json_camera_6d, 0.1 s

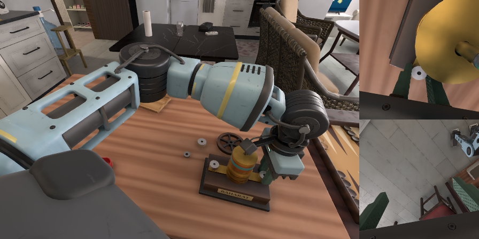R 335 513 -216, 0 74 67, -77 -43 48, 110. L 225 146 454, 1 75 67, 7 -67 74, 24. Base. Head 40 42. Camera 1289, 0 -74 -67
{"right": {"position": [0.335, 0.513, -0.216], "rotation": [-0.638, 0.515, -0.572, -0.770, -0.425, 0.475], "gripper": 0.110}, "left": {"position": [0.225, 0.146, 0.454], "rotation": [-0.997, -0.043, 0.059, 0.073, -0.665, 0.743], "gripper": 0.024}, "base": [0.000, 0.000, 0.000], "head": [0.692, 0.734]}

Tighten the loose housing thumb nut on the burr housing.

{"right": {"position": [0.335, 0.513, -0.216], "rotation": [-0.638, 0.515, -0.573, -0.770, -0.425, 0.476], "gripper": 0.110}, "left": {"position": [0.225, 0.146, 0.456], "rotation": [-0.997, -0.045, 0.061, 0.076, -0.671, 0.737], "gripper": 0.000}, "base": [0.000, 0.000, 0.000], "head": [0.690, 0.734]}
